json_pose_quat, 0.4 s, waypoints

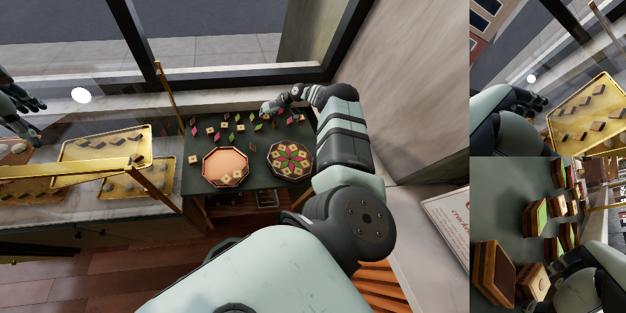R 567 -474 11, 36 -14 -92, 35 94 -1, 19, tips 13 17 105, 12 61 106, 6 36 62, -9 34 55. L 471 166 393, 0 0 -100, -100 0 0, 81, tips 13 10 103, 18 -89 104, 3 -89 105, -11 -90 102. Base. Head -30 58. Camera 114 -36 616, 46 -26 -85, -50 -87 0
{"right": {"position": [0.567, -0.474, 0.011], "rotation": [0.194, 0.176, 0.964, -0.038], "gripper": 0.019, "thumb": [0.013, 0.017, 0.105], "index": [0.012, 0.061, 0.106], "middle": [0.006, 0.036, 0.062], "ring": [-0.009, 0.034, 0.055]}, "left": {"position": [0.471, 0.166, 0.393], "rotation": [0.000, 0.707, -0.707, -0.001], "gripper": 0.081, "thumb": [0.013, 0.010, 0.103], "index": [0.018, -0.089, 0.104], "middle": [0.003, -0.089, 0.105], "ring": [-0.011, -0.090, 0.102]}, "base": [0.000, 0.000, 0.000], "head": [-0.522, 1.014]}

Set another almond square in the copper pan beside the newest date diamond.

{"right": {"position": [0.567, -0.473, 0.012], "gripper": 0.003, "thumb": [0.013, 0.023, 0.103], "index": [0.013, 0.056, 0.105], "middle": [0.006, 0.036, 0.059], "ring": [-0.009, 0.034, 0.052]}, "left": {"position": [0.471, 0.165, 0.393]}}
